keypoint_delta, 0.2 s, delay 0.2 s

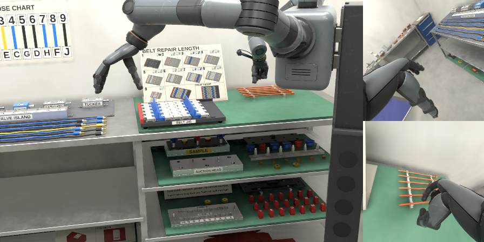R 353 498 2099, -11 99 2, 47 4 88, 9, tips 17 28 108, 25 63 109, 6 44 75, -13 40 67. L -195 296 1262, 0 100 0, 100 0 4, 96, tips 17 13 122, 29 -106 123, 6 -107 125, -18 -107 121. Base. Camera 598, -1 31 95, 100 3 0

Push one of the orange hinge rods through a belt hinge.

R575509530515501523498495518t500504499i500496498m500500499r500500498 L500499500 B500500500
